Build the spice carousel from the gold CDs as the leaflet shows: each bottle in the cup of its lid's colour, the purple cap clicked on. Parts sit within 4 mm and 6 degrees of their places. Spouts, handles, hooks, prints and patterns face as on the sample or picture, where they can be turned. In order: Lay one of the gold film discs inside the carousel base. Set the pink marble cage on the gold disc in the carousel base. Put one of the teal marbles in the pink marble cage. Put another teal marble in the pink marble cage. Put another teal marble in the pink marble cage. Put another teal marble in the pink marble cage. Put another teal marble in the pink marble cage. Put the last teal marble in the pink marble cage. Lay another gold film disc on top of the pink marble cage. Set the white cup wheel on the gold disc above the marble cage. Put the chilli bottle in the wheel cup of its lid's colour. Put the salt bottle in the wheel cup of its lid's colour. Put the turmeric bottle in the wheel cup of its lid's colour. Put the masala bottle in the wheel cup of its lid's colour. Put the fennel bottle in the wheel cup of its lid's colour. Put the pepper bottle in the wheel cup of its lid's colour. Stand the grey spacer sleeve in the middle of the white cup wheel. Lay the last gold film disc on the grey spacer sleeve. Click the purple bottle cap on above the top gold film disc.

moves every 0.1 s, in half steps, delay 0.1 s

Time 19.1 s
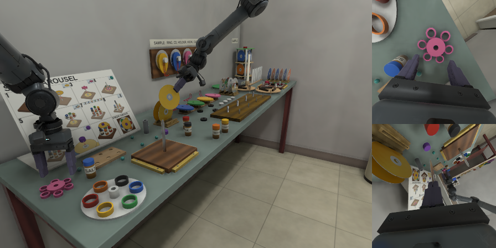C520 R486550501446553435560470426000e578460528 L404588390501600491401500489071e411475337

R501494432469522494500
R502496430470520493500
R501496436471520495500
R503496442471522495500
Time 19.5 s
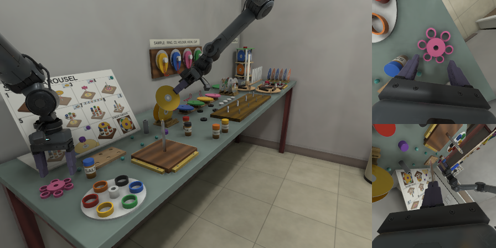C520 R487549486437541433546450427000e583462525 L404588390501600491401500489071e411475337

R505498443472522493500
R503500442472520493500e511518485
R502498439471520495500e510520485
R502496439471522495500
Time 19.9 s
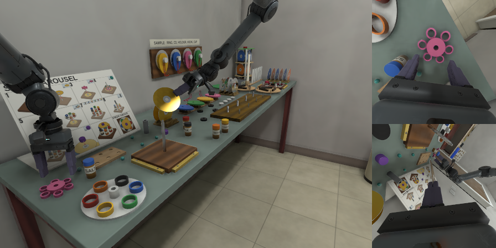C520 R488549473429530437531433433000e587466522 L404588390501600491401500489071e411475337

R504498440470522493500
R503498437469520494500
R501498432471520495500
R502498426472522493500
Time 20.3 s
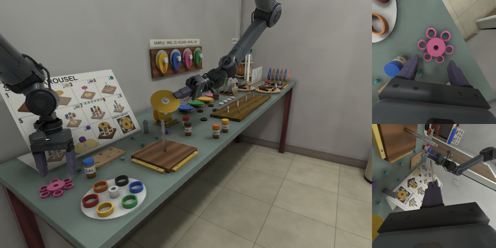C520 R488548460420520444518418446000e590472517 L405588391501600491401500489071e411475337

R503502428472522493500
R502504435471522495500
R502508441471520495500
R503510448470520493500
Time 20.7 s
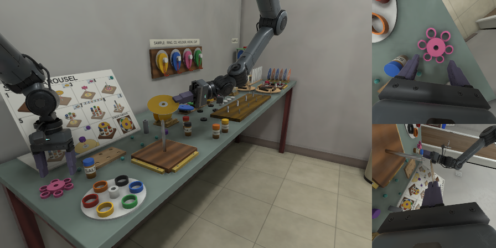C520 R489549444412512454506407464000e594481507 L405588390501600491401500489071e411475337

R504514455472520493500
R503518461472522493500
R501524465472520493500
R500530471476518495500
